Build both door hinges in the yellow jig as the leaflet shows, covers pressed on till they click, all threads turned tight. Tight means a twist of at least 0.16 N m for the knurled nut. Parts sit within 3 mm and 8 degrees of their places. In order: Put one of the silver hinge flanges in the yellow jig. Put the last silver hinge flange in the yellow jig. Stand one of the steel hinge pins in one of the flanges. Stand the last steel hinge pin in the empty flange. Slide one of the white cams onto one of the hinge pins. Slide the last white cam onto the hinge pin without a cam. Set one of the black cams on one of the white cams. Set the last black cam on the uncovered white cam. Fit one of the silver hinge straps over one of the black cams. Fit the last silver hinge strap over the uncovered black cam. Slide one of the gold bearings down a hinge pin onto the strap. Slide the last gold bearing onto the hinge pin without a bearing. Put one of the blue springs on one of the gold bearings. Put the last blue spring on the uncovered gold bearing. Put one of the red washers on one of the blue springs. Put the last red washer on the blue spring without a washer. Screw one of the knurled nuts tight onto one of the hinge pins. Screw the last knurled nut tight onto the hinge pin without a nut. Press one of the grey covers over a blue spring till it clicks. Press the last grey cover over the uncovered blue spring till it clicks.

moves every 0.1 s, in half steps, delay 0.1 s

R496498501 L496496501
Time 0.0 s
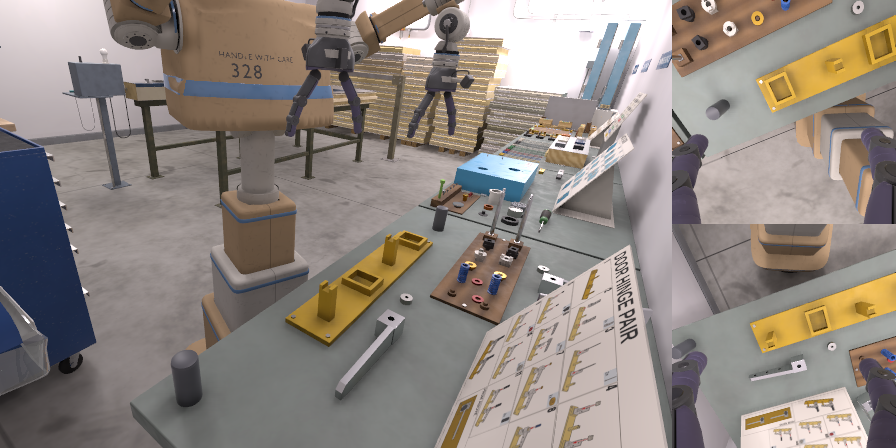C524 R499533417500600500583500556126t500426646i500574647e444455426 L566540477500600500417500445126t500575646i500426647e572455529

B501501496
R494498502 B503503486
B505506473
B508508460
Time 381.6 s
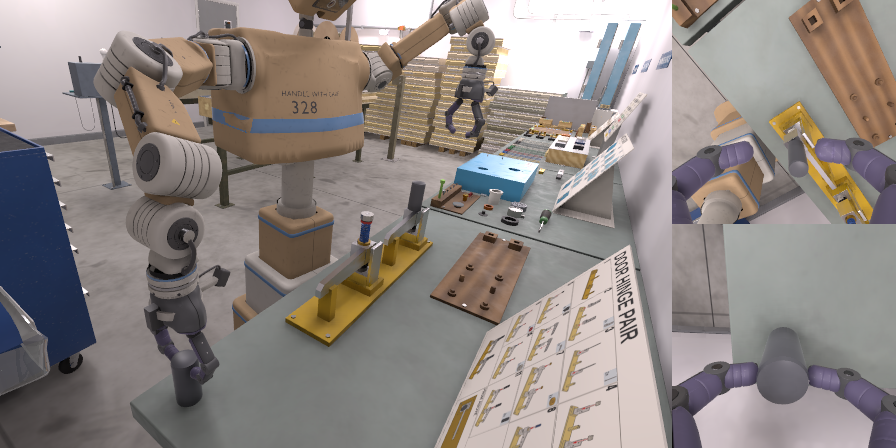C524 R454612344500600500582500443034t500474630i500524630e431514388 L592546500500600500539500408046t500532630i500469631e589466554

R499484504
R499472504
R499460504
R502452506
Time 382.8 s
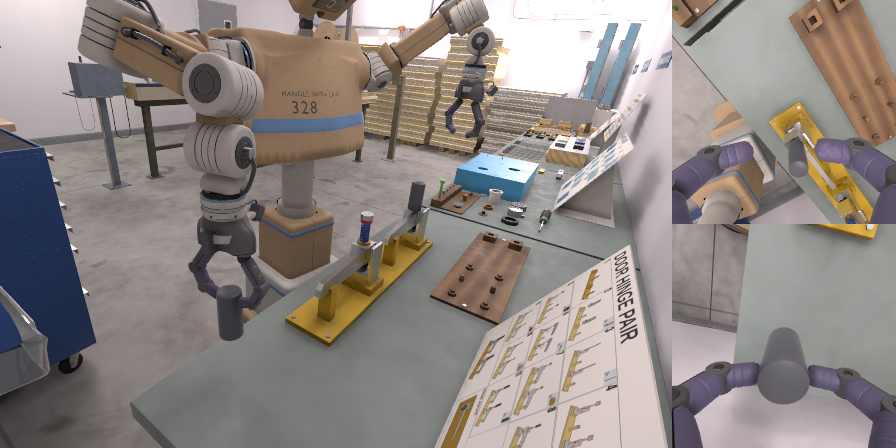C524 R470589360500600498592499461033t500475630i500524630e427501389 L592546500500600500539500408046t500532630i500469631e589466554

R585436590503458501500e561444514
R585438590503456501500e572442521
R583438591503456501500e576446526
R585438590503456501500e579440536
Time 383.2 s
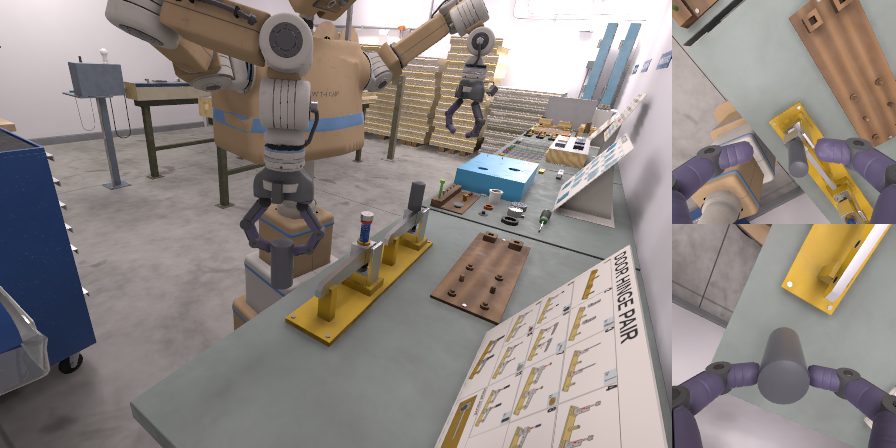C524 R487576378500600498599500490033t500475630i500524630e438490391 L592546500500600500539500408046t500532630i500469631e589466554

R583438589502458499500e578444542
R583438589502460499500e576452547
R582440587502462499500
R582444585502466499500e578462561
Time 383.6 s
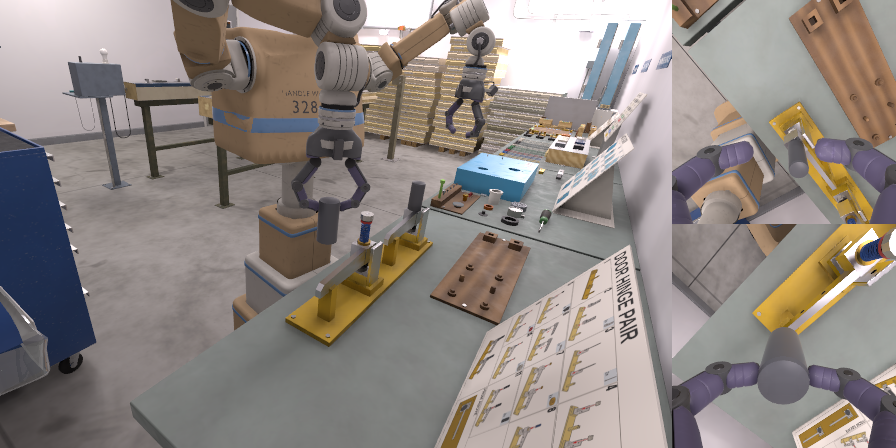C524 R506564396500600498598501521033t500475630i500524630e454478400 L592546500500600500539500408046t500532630i500469631e589466554

R576452581502472499500e572462567
R564466570502480499500e564476562
R552484557502488499500
R539502544
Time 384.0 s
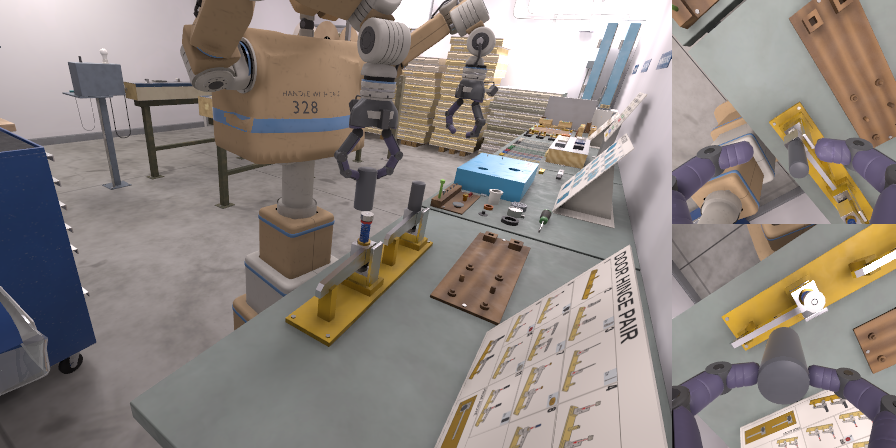C524 R522554413499600499591501540033t500475630i500524630e468470413 L592546500500600500539500408046t500532630i500469631e589466554

R521518525
R507524510
R499518503
hold
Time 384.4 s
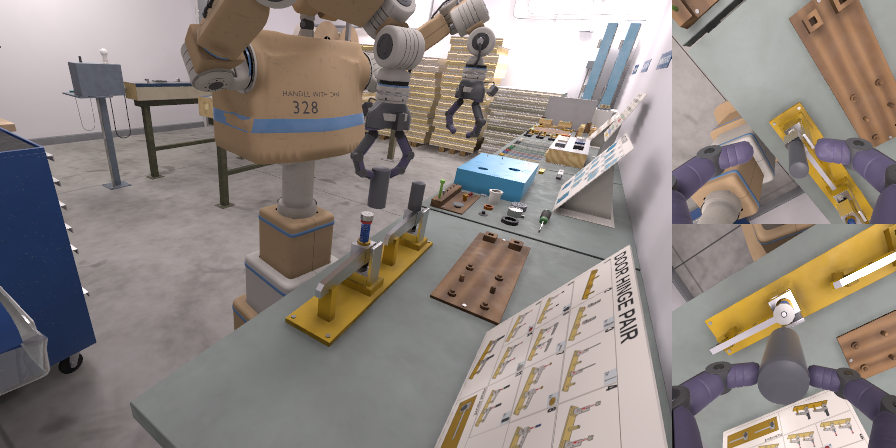C524 R528558419499600500591501542033t500475630i500524630e475473416 L592546500500600500539500408046t500532630i500469631e589466554

hold
hold
hold
hold
R495498497
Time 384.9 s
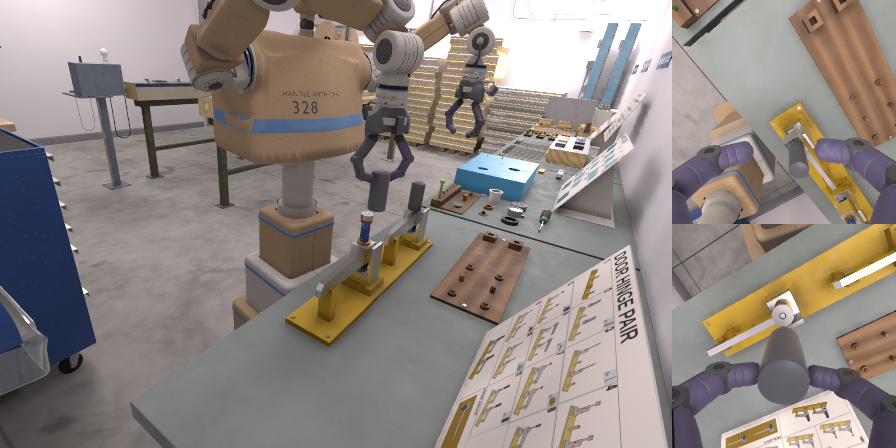C524 R528558419500600500591500542033t500475630i500524630e474473416 L592546500500600500539500408046t500532630i500469631e589466554

R492500496
R493500498500498500500
hold
hold
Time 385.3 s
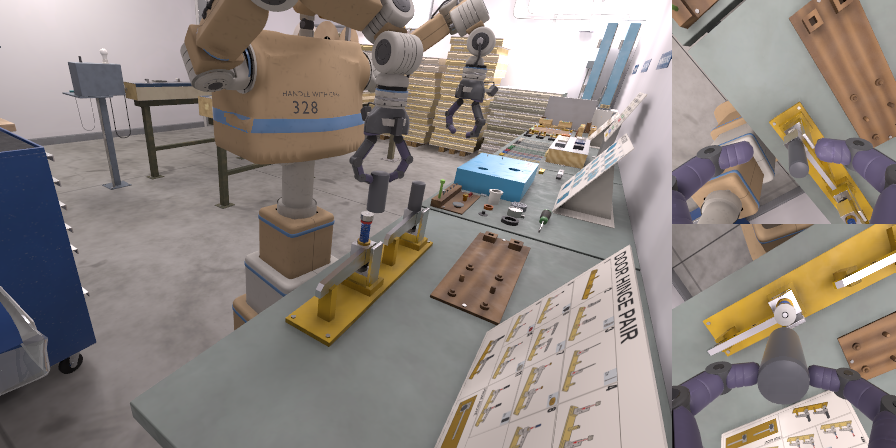C524 R528558419500600500590501543033t500475630i500524630e474473415 L592546500500600500539500408046t500532630i500469631e589466554

R491498511
R486502523
R484504528
R485506526
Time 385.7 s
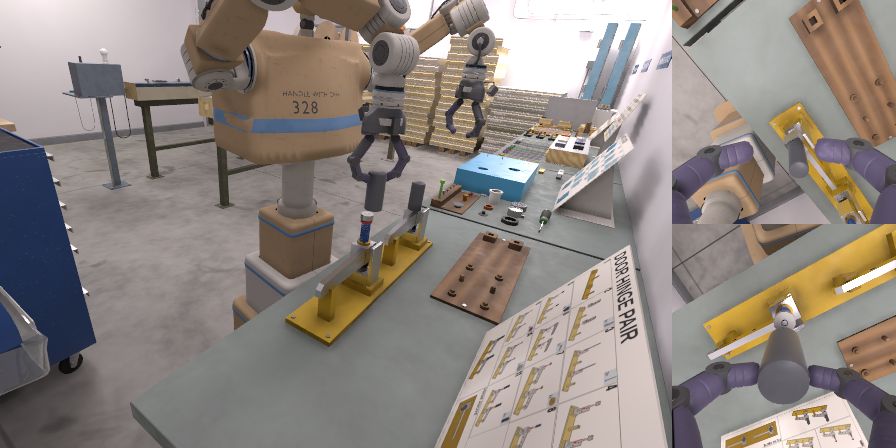C524 R526559422500600499590501543033t500475630i500524630e474473415 L592546500500600500539500408046t500532630i500469631e589466554

R487510519
R491516511
R495520504
R496520501
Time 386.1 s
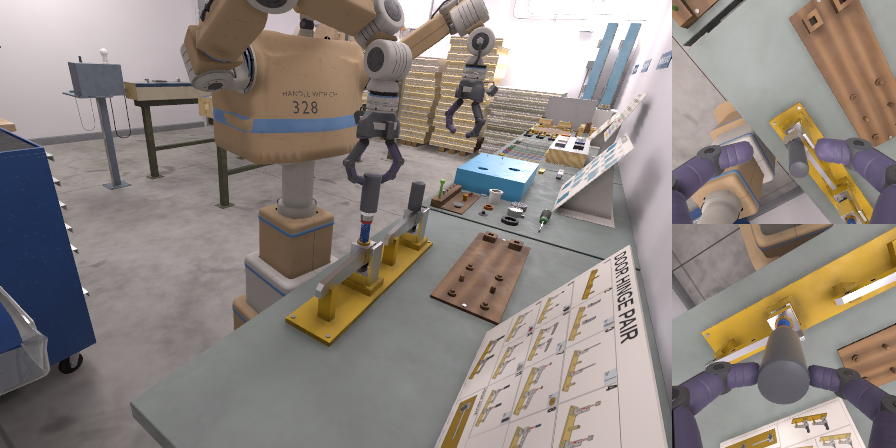C524 R525562425500600500590501543033t500475630i500524630e473474414 L592546500500600500539500408046t500532630i500469631e589466554

R496520501
R496522501
R496524501
R496528501
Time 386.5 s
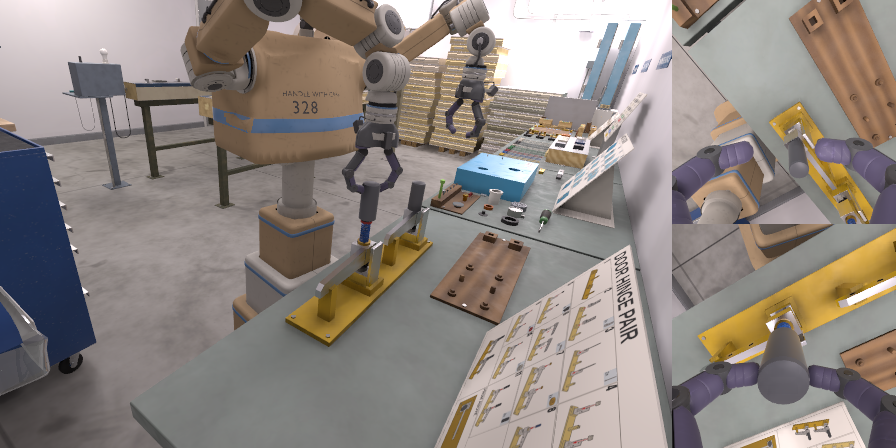C524 R525567425499600500590501543033t500475630i500524630e475477413 L592546500500600500539500408046t500532630i500469631e589466554

R496534499
R496538499
R496538499e511522496
R497532499e510518499
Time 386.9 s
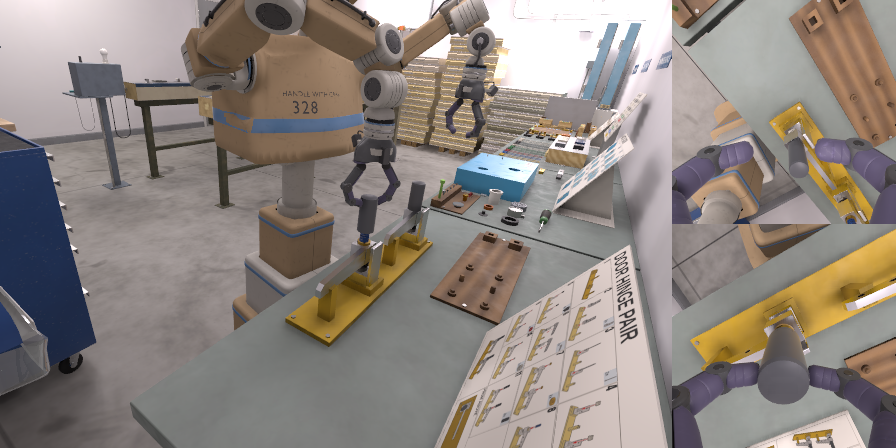C524 R525575425499600500590501543033t500475630i500524630e476482411 L592546500500600500539500408046t500532630i500469631e589466554

R498522501500496500500e508514499
R496516501500492500500e506510500
R496510501499480498500
R496506501499468498500
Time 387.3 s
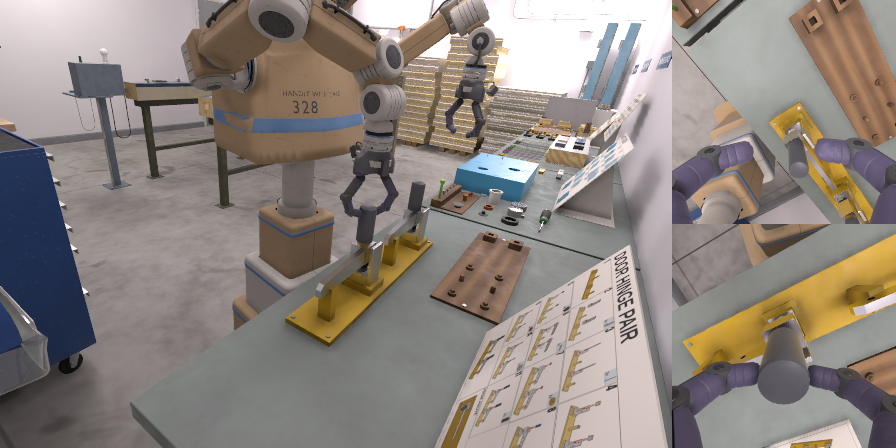C524 R525580425499600500588501547033t500475630i500524630e478485411 L592546500500600500539500408046t500532630i500469631e589466554

R497502499500462500500
R497502499500462500500
R496500501500462500500
R496500501500464500500
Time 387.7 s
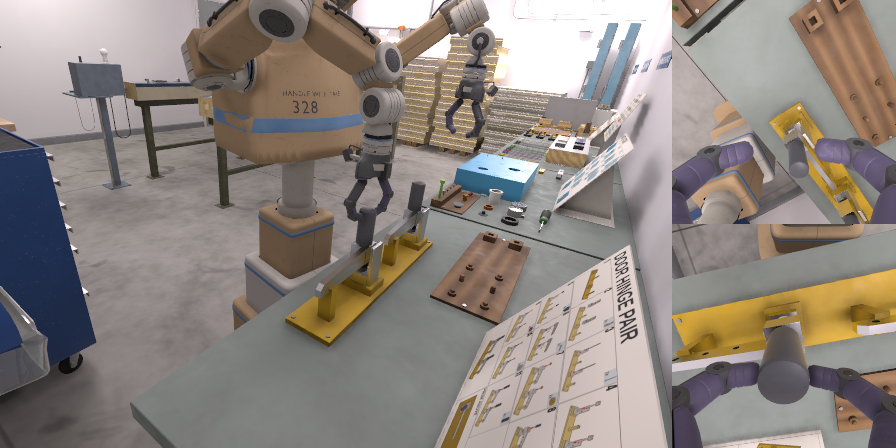C524 R525581425500600499573501569033t500475630i500524630e478484412 L592546500500600500539500408046t500532630i500469631e589466554

R496498501500478500500
R496498501500492500500
hold
hold
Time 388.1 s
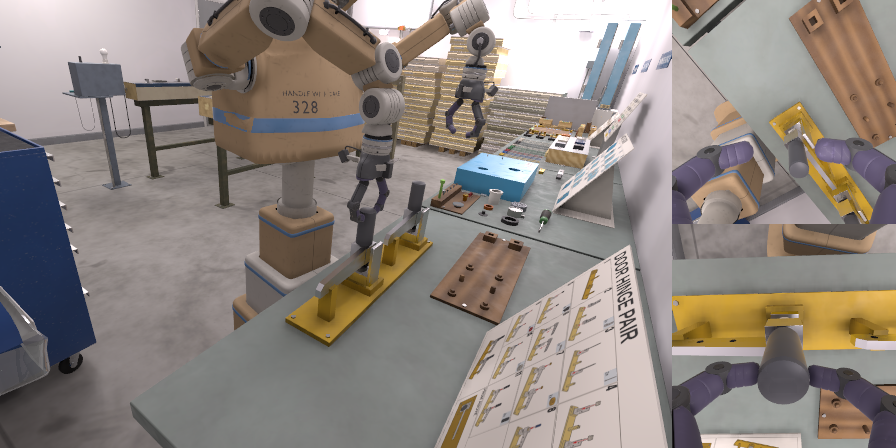C524 R525581425499600499562501578033t500475630i500524630e479484412 L592546500500600500539500408046t500532630i500469631e589466554

Rt500508496i500488496
R496502499t500512494i500482492
R496504501t500514492i500478489
R496506501t500515493
R496510501
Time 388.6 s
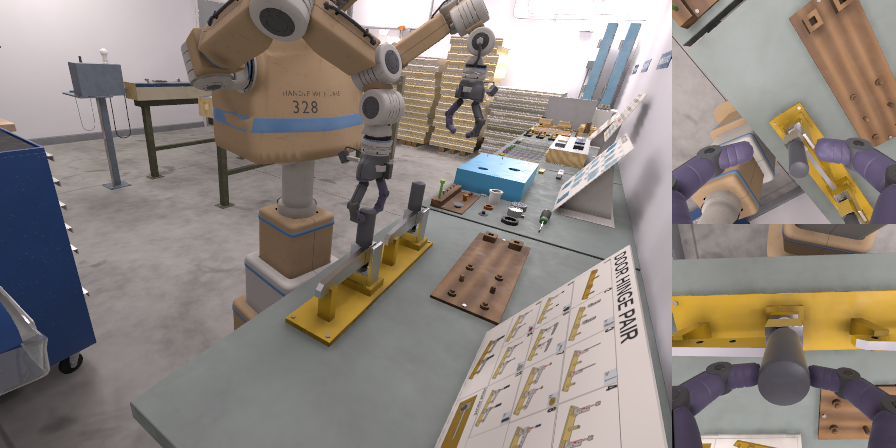C524 R525582425499600499563501578032t500476629i500524630e479484412 L592546500500600500539500408046t500532630i500469631e589466554

R496512501t500514494
R496514501
hold
R496512499
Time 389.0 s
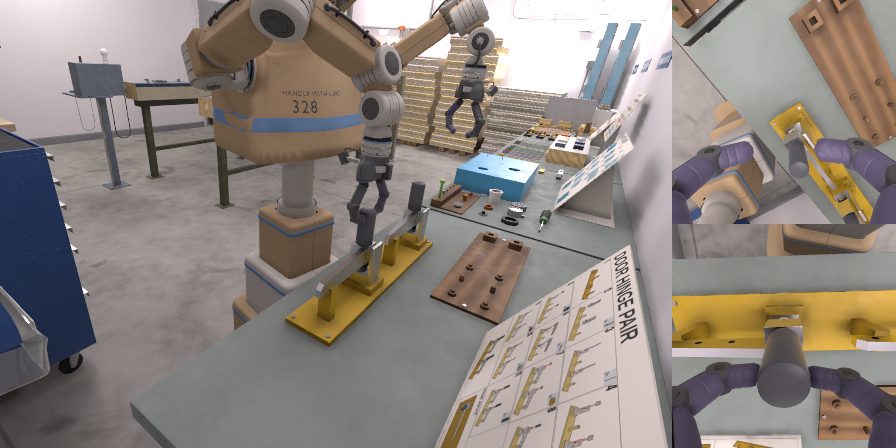C524 R525582425500600499563501578032t500475629i500523629e479485412 L592546500500600500539500408046t500532630i500469631e589466554

hold
hold
R497498499
hold
hold
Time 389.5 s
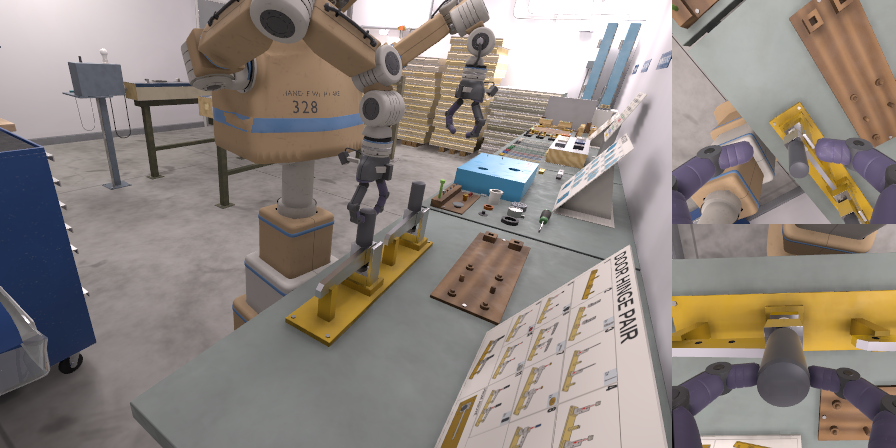C524 R525582425499600499563501578032t500475629i500524629e479485412 L592546500500600500539500408046t500532630i500469631e589466554

hold
R496498501
hold
hold
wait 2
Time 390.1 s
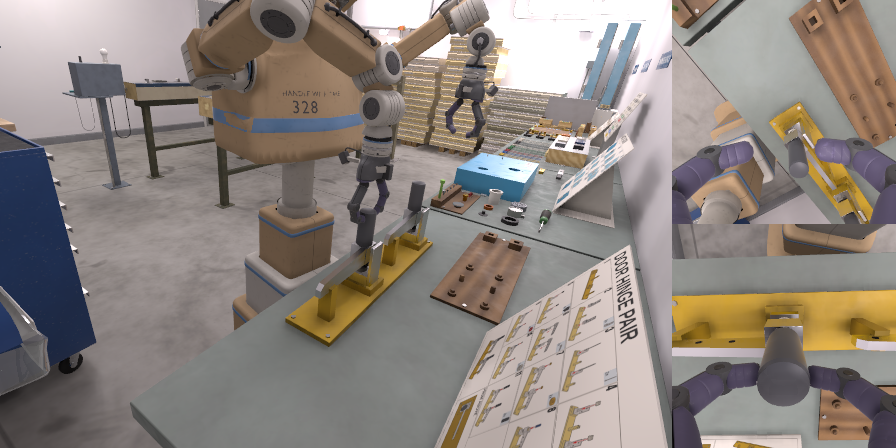C524 R525582425499600499563501578032t500475629i500524630e479485412 L592546500500600500539500408046t500532630i500469631e589466554

Rt500508497i500488496
Rt500501500i500499500
Rt500498500i500502500
Rt500495500i500504500
Rt500493501i500506500
Rt500493502i500507501
Rt500497500i500504500
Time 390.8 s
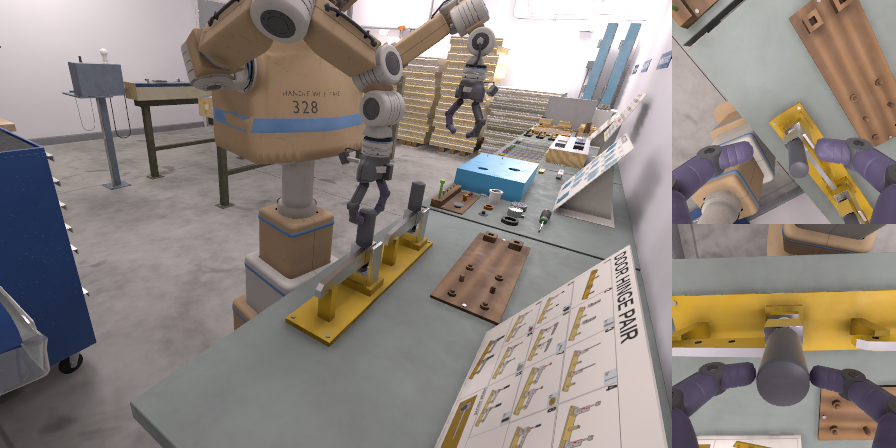C524 R525582425499600499563501578042t500469630i500528630e479485412 L592546500500600500539500408046t500532630i500469631e589466554

Rt500500499i500502500
R496492499
R496486499t500501500
R496472501
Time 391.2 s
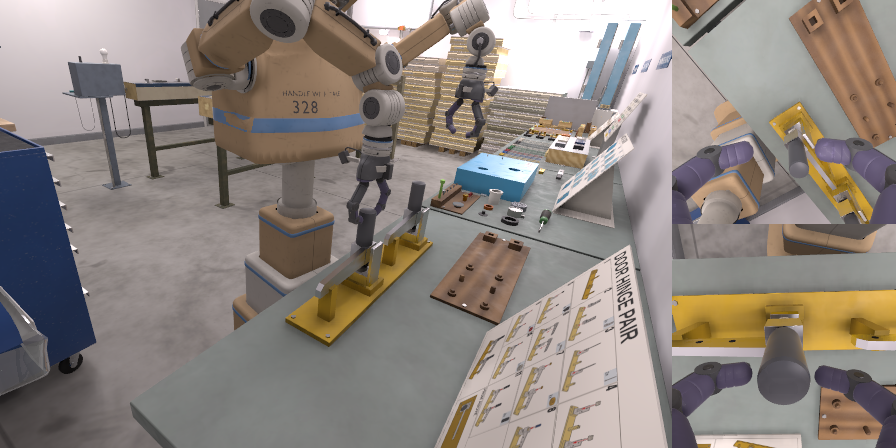C524 R525581425499600499563501578047t500468630i500531630e479484412 L592546500500600500539500408046t500532630i500469631e589466554

R496452501
R494442500
R491444497
R482448491
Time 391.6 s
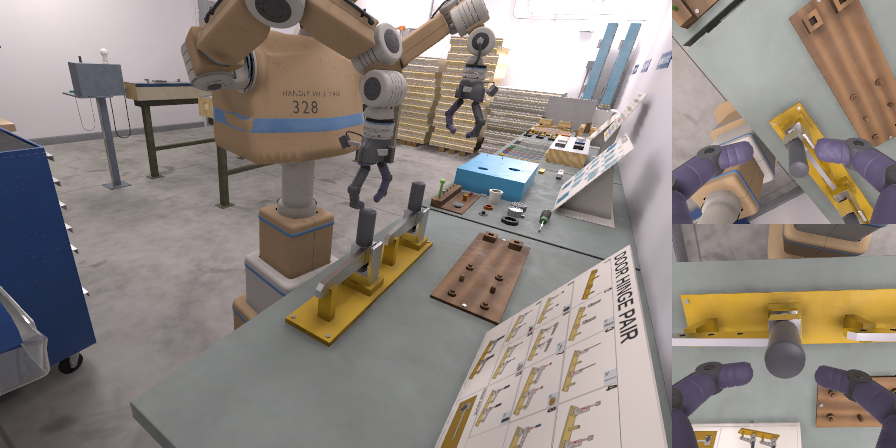C524 R524572425500600499563501578046t500468630i500531630e476479413 L592546500500600500539500408046t500532630i500469631e589466554

R471444480
R457438470
R444432461e438458488
R439432461e434458491
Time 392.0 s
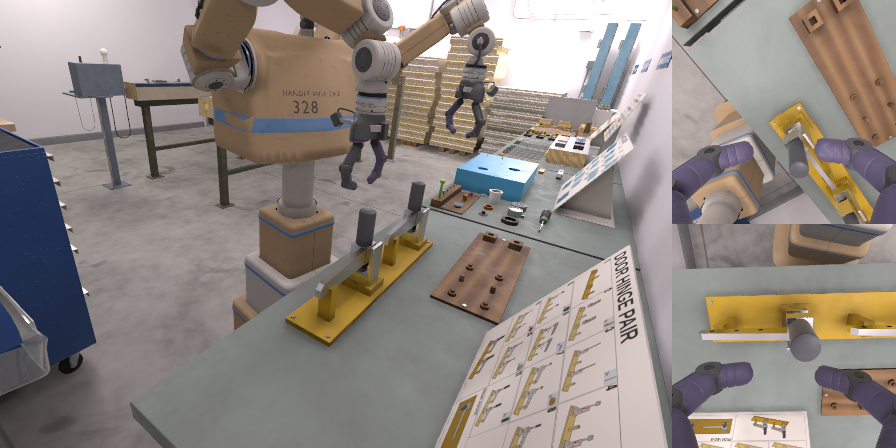C524 R518560420500600499562501578046t500468630i500531630e468472411 L592546500500600500539500408046t500532630i500469631e589466554

R444440463e442468495
R455454470e458478499
R468466479
R479478488
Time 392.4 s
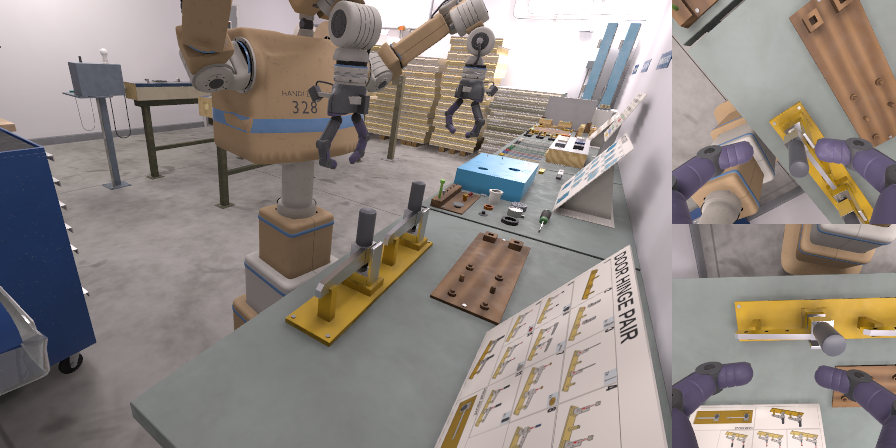C524 R508549413500600499562500578046t500468630i500531630e455465409 L592546500500600500539500408046t500532630i500469631e589466554

R490490495
hold
hold
hold
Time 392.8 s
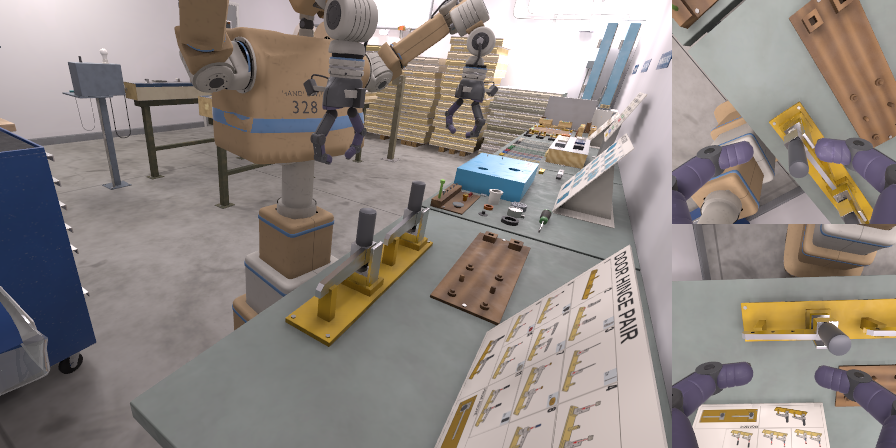C524 R506547411500600499563501578046t500468630i500531630e452464409 L592546500500600500539500408046t500532630i500469631e589466554

hold
hold
R497498503
hold
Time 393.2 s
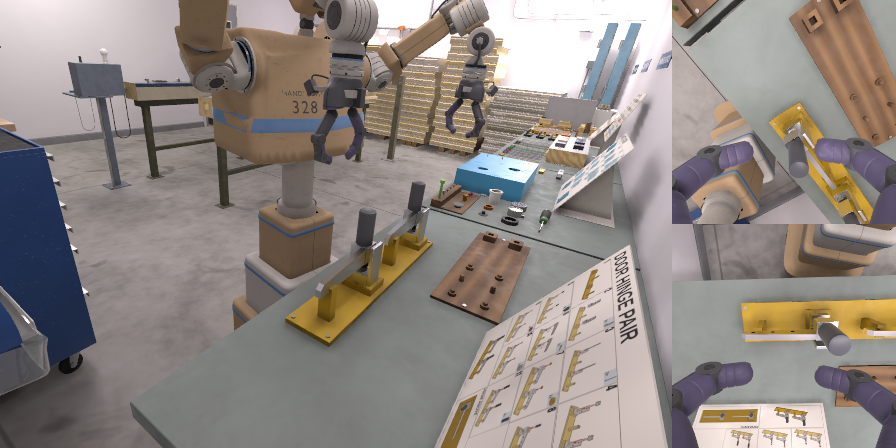C524 R506547411499600499563501578046t500468630i500531630e452464410 L592546500500600500539500408046t500532630i500469631e589466554

hold
hold
hold
hold
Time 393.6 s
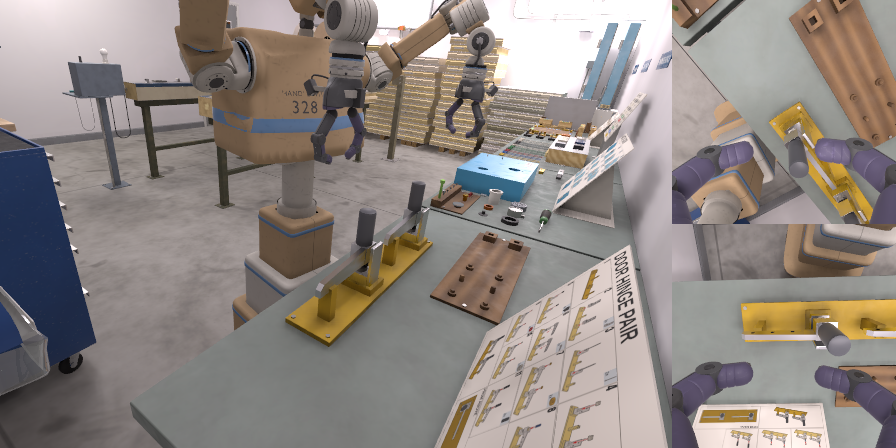C524 R506547412499600499563501578046t500468630i500531630e452464410 L592546500500600500539500408046t500532630i500469631e589466554

done
